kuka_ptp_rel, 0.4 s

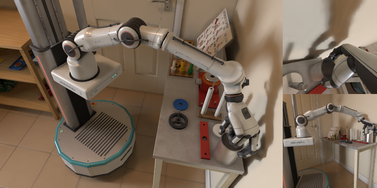R joints -9 60 46 -52 61 31, 897 33 858, -7 -16 -98, 90 -43 0, 87, tips 21 11 177, 34 119 178, 9 119 178, -14 57 90, -30 56 81. Torso joints 458. Base. Camera 840 -543 1594, -40 57 -71, 82 57 -1

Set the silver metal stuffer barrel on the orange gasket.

PTP_REL {A1 0.02, A2 -0.64, A3 -1.06, A4 0.23, A5 1.65, A6 -1.74}
GRIP(71.7)
SET_thumb({thumb_x -0.3, thumb_y 2.2, thumb_z -0.1})
SET_index({index_x 0.0, index_y -3.3, index_z 0.0})
SET_middle({middle_x 0.0, middle_y -2.5, middle_z -0.1})
SET_ring({ring_x 0.2, ring_y 0.8, ring_z -5.6})
SET_little({little_x 0.0, little_y 2.0, little_z -5.2})
